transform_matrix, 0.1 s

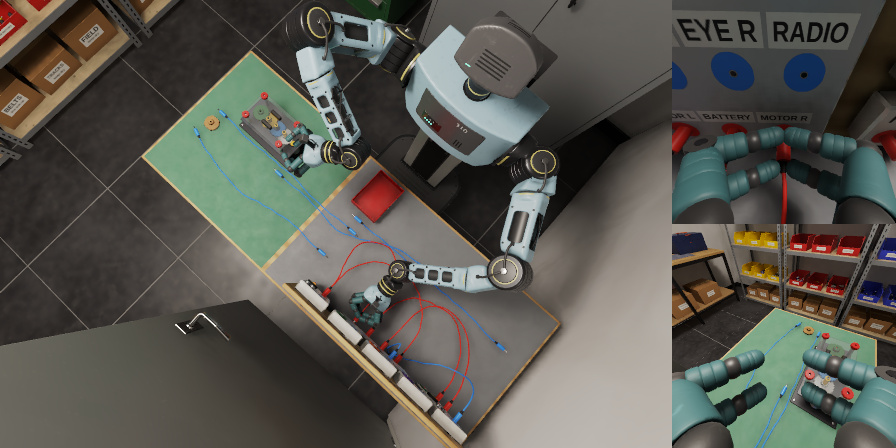R 453 -288 1142, 44 -77 -47, -87 -50 0, 32, tips 19 -24 109, 19 24 110, -19 24 109, -19 -24 109. L 662 195 920, 89 1 -45, 2 -100 0, 0, tips 19 6 106, 19 -7 107, -19 -11 108, -19 10 109. Base. Camera 626 69 2213, -11 -10 -99, -68 73 0
right matrix: 0.231 -0.869 0.439 0.453 -0.404 -0.495 -0.769 -0.288 0.885 0.000 -0.466 1.142; gripper: 0.032; thumb: 0.019 -0.024 0.109; index: 0.019 0.024 0.110; middle: -0.019 0.024 0.109; ring: -0.019 -0.024 0.109
left matrix: 0.452 0.018 0.892 0.662 0.012 -1.000 0.014 0.195 0.892 0.004 -0.452 0.920; gripper: 0.000; thumb: 0.019 0.006 0.106; index: 0.019 -0.007 0.107; middle: -0.019 -0.011 0.108; ring: -0.019 0.010 0.109
base: 0.000 0.000 0.000

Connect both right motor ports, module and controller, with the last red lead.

right matrix: 0.231 -0.869 0.438 0.454 -0.404 -0.495 -0.769 -0.287 0.885 0.000 -0.466 1.141; ring: -0.019 -0.024 0.110
left matrix: 0.452 0.018 0.892 0.666 0.012 -1.000 0.014 0.195 0.892 0.004 -0.452 0.920; gripper: 0.002; thumb: 0.019 0.009 0.108; index: 0.019 -0.010 0.108; middle: -0.019 -0.010 0.108; ring: -0.019 0.009 0.108
